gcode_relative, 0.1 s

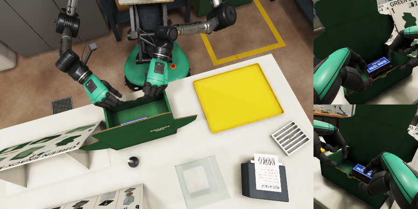R 625 -83 970, 8 54 -84, 85 39 34, 14, tips 15 26 124, 15 67 125, 6 43 74, -10 40 66, -21 40 59. L 610 12 979, 34 -42 -84, -94 -8 -33, 13, tips 15 -27 124, 15 -66 125, 6 -43 74, -10 -40 65, -21 -39 59. Base. Camera 886 104 1635, -33 -7 -94, 1 100 -8

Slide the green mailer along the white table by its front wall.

T1 G91 G1 X0.0 Y0.0 Z0.0 A0.0 B0.0 C0.0 S14.0
T2 G91 G1 X0.0 Y0.0 Z0.0 A0.0 B0.0 C0.0 S10.0
T2 M100 (thumb) 0.5 -2.8 -0.8
T2 M100 (index) 0.6 4.9 -0.7
T2 M100 (ring) 0.0 0.0 -1.7
T2 M100 (little) -0.1 0.0 -1.1
